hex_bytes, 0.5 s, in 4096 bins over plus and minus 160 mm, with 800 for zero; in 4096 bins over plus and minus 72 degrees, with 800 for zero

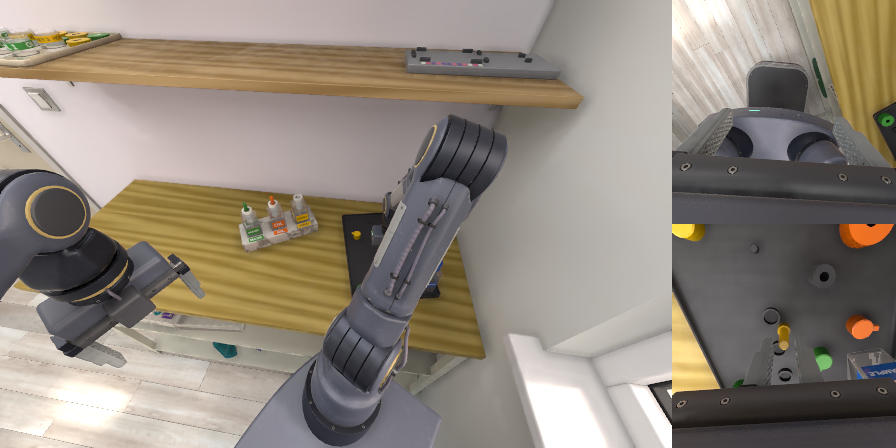R 164 662 470, 0 100 0, 100 0 -3, 23. L -258 361 138, 0 100 0, 59 0 81, 110. Base. Head -54 47. Camera 730, 0 74 68, 100 0 0

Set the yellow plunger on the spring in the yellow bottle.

7FC8058C7800800800CB0800802800800800800000800800800800800
